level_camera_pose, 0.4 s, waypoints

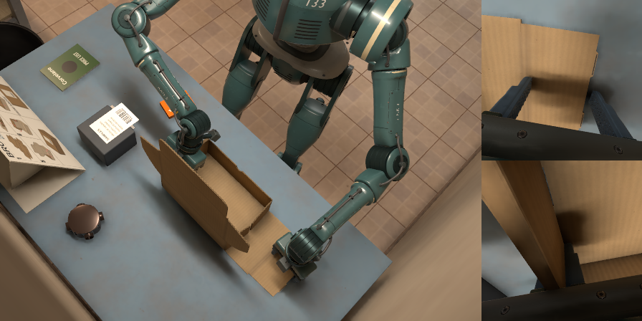R -54 1337 619, -22 95 -20, 70 1 -71, 9. L 246 1344 366, -5 100 4, 60 6 -79, 81. Base. Camera 1359, 8 89 44, 100 -9 0
R487834405478595480570501429009 L561836341495600504560506421081 B500500500

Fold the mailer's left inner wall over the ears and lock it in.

R486838405477595481570503429007 L560835343492600504560508420080
